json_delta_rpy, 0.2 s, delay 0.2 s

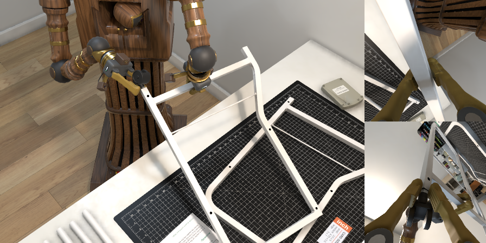R 439 93 1009, 72 69 -12, -65 59 -49, 12. L 391 253 978, -40 -11 -91, -76 -52 39, 8. Camera 1299 252 1878, -65 -2 -76, -5 100 1

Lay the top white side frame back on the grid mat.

{"right": {"grip": 0.30}, "left": {"grip": 0.00}}
